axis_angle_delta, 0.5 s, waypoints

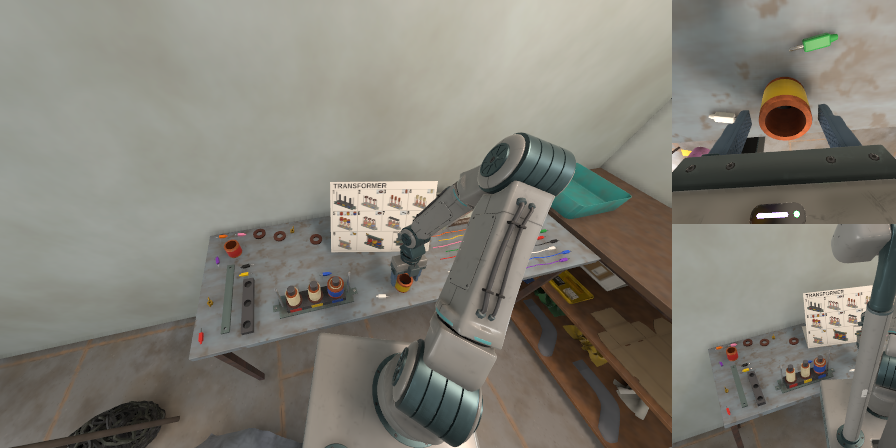R 417 -55 50, -16 -6 -99, 32 -95 0, 78. Base. Head 6 49. Camera 2 158 811, 66 7 -75, 10 -99 0

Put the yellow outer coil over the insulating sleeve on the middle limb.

position: 0.0 -0.1 -0.6; rotation: -0.27 -0.90 -0.35 0.2
base: 0.0 0.0 0.0
head: 0.2 0.0
